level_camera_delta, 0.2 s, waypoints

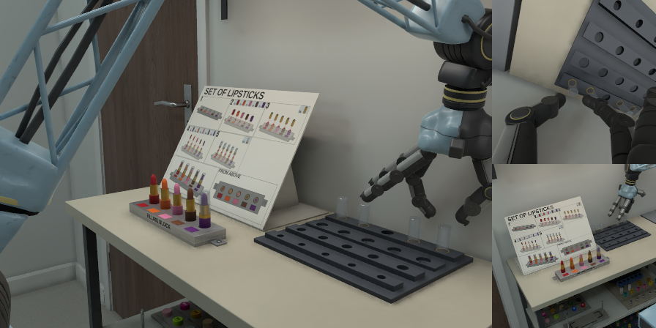R 333 236 762, 2 98 18, -89 -6 45, 29, tips 0 -27 176, 30 124 157, 0 25 178, -30 125 157. Camera 327, 0 21 98, 100 0 0

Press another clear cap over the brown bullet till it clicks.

R499516500t500500500i500499500m500500500r500500500
